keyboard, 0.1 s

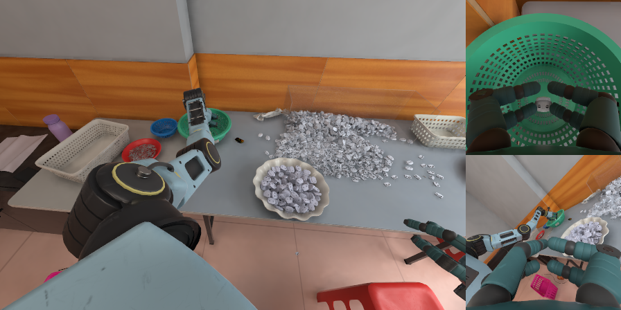R 335 345 149, -63 1 78, 56 69 45, 0, tips 1 0 132, 19 13 106, -19 13 105, -19 -13 105. L -131 553 741, 5 88 47, 99 0 -10, 8, tips 19 12 108, 19 -11 107, -19 -17 110, -19 17 110. Camera 1309, 0 72 70, 100 0 0

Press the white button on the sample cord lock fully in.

R> a1 f1 w4 k1 q2 j2 L> d3 r20 s6 i1 e1 z5 thumb 0 0 -1
